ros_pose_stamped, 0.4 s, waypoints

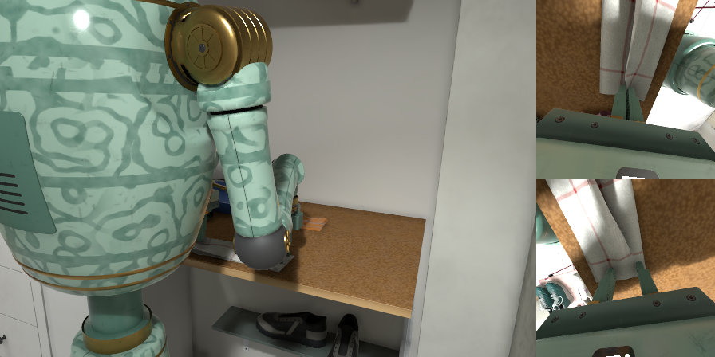R 359 -167 16, 0 1 -100, 100 9 0, 37. L 321 62 27, -10 -1 -100, -99 -8 10, 2. Base. Camera -430 -580 440, 84 48 -25, 50 -86 1
right_pose: {position: {x: 0.3593, y: -0.1667, z: 0.0160}, orientation: {x: -0.676, y: -0.737, z: -0.003, w: 0.001}}
right_gripper: {position: 0.0366}
left_pose: {position: {x: 0.3207, y: 0.0620, z: 0.0273}, orientation: {x: 0.734, y: -0.678, z: -0.031, w: 0.039}}
left_gripper: {position: 0.0025}
base: {forward: 0.0000, left: 0.0000, turn_left: 0.000}

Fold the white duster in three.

right_pose: {position: {x: 0.3608, y: -0.1672, z: 0.0298}, orientation: {x: -0.675, y: -0.738, z: -0.005, w: 0.000}}
left_pose: {position: {x: 0.3261, y: 0.0620, z: 0.0386}, orientation: {x: 0.730, y: -0.674, z: -0.074, w: 0.083}}
left_gripper: {position: 0.0032}
base: {forward: 0.0002, left: -0.0001, turn_left: 0.000}
